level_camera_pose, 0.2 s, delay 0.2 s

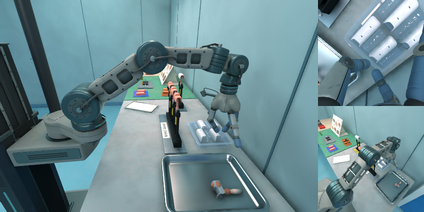R 258 337 537, -1 100 0, 100 1 8, 12, tips 0 -15 158, 124 0 138, 0 16 158, -124 0 138. Base. Camera 435, 0 40 92, 100 0 0
R565584384499600500600501508012t500500500i500500500m500500500r500500500 B500500500

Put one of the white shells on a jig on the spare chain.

R565593384500600500600500508011r501500500
